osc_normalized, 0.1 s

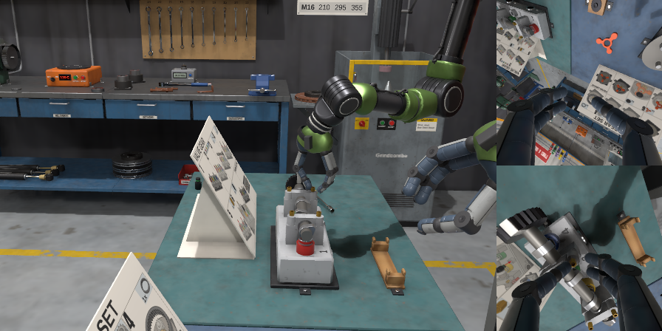R 480 -7 164, -7 5 -100, -87 48 9, 20, tips 0 -20 146, 12 17 147, -12 17 146. L 410 574 356, 62 -33 -72, -1 91 -42, 36, tips 0 27 145, 12 -26 146, -12 -26 146. Base. Camera 602 1116 585, 4 -95 -32, -100 -5 1

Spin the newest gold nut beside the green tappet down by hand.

[-0.012, 0.017, 0.001, 0.004, -0.002, -0.255, 0.72, 0.000, 0.000, 0.000, 0.000, 0.000, 0.000, 0.000, 0.000, 0.000, 0.000, 0.000, 0.000, 0.000, 0.000, 0.000, 0.43, 0.000, 0.000, 0.000, 0.000, 0.000, 0.000, 0.000, 0.000, 0.000, 0.001, -0.001, -0.001]
